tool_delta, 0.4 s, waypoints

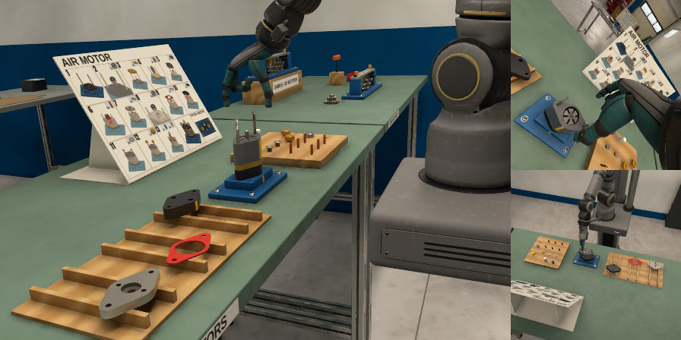R -23 143 911, 0 100 0, -91 0 41, 50, tips 13 -4 103, 13 82 105, 5 37 62. Base. Camera 306, -2 29 96, 100 5 0

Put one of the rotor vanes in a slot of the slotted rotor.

R398492513500500500473t501520487i501482486m500500500 B500500500
